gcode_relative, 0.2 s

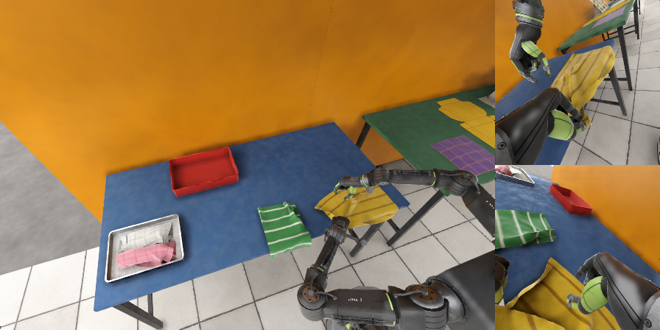R 571 89 896, -8 21 -98, 82 57 5, 22, tips 15 21 124, 15 72 125, 6 43 74, -10 40 66, -21 39 59. L 422 153 819, 0 -22 -98, -70 69 -16, 0, tips 17 -36 125, 17 -51 126, 7 -45 63, -10 -43 56, -22 -42 51. Base. Camera 58 747 1909, 64 -20 -74, -31 -95 -2

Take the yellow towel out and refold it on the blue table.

T1 G91 G1 X4.4 Y29.5 Z-9.2 A-0.2 B0.5 C2.9 S21.4
